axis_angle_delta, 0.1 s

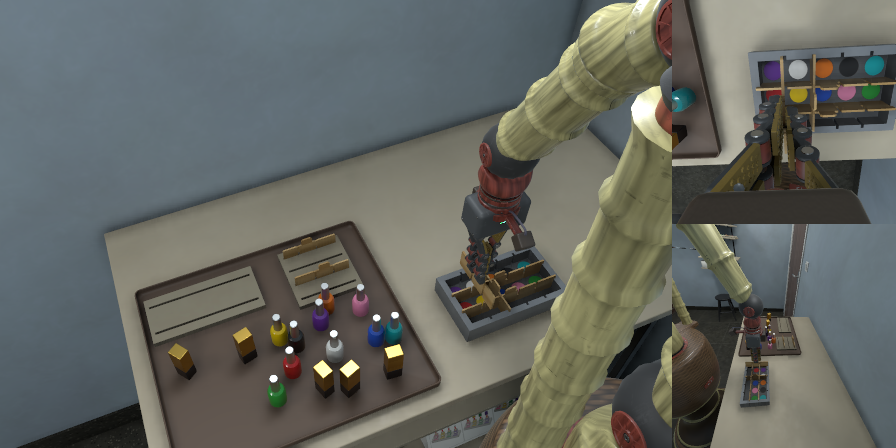R 413 113 127, 0 1 -100, 35 -93 -1, 2. Base. Camera -233 344 1011, 65 2 -76, -1 -100 -3

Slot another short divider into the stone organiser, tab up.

position: -0.1 -0.2 -1.4; rotation: -0.45 -0.45 0.77 0.6; gripper: 0.0
base: 0.0 0.0 0.0
